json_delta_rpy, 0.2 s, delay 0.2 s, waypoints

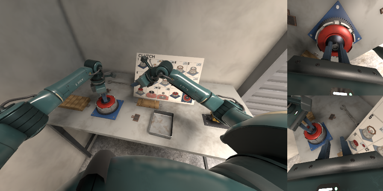R 571 -139 175, 59 48 -65, 64 -77 1, 30. L 593 49 91, 0 1 -100, -100 -9 0, 19. Base. Head -19 44. Camera 107 -27 535, 68 -24 -69, -33 -94 0

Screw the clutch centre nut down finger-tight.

{"right": {"position": {"x": 0.1, "y": 0.8, "z": -0.1}}, "left": {"position": {"x": 0.6, "y": -0.4, "z": 1.3}, "rotation": {"roll": -0.1, "pitch": 0.7, "yaw": -50.0}, "grip": 0.14}, "head": {"pan": 0.1, "tilt": -0.1}}
